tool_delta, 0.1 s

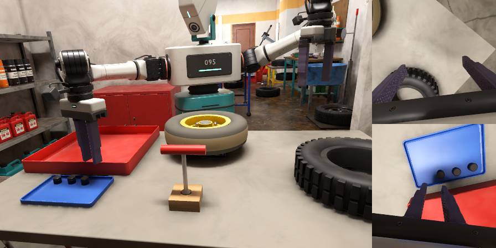R -280 270 621, 0 100 0, -86 0 51, 32. L 418 119 805, 0 100 0, 83 0 56, 128. Base. Camera 1197, -2 29 96, 100 6 0

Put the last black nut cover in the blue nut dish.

R456474480500500507500 L500500500 B500500500
